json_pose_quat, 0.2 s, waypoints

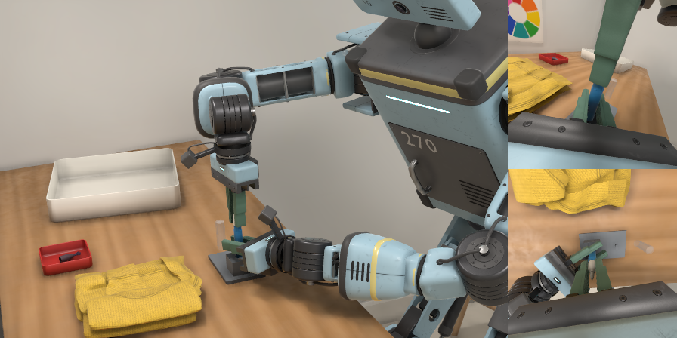R 529 -120 119, 0 -1 -100, -12 -99 1, 13. L 533 -138 61, 19 -97 -13, -98 -20 1, 14. Base. Camera 1291 1120 739, -51 -79 -34, -82 56 -6
{"right": {"position": [0.529, -0.120, 0.119], "rotation": [0.003, 0.998, -0.058, 0.001], "gripper": 0.013}, "left": {"position": [0.533, -0.138, 0.061], "rotation": [0.420, 0.583, -0.475, 0.508], "gripper": 0.014}, "base": [0.000, 0.000, 0.000]}

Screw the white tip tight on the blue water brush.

{"right": {"rotation": [-0.001, 0.955, -0.297, 0.001], "gripper": 0.000}, "left": {"position": [0.532, -0.139, 0.061], "rotation": [0.419, 0.582, -0.476, 0.510], "gripper": 0.000}}
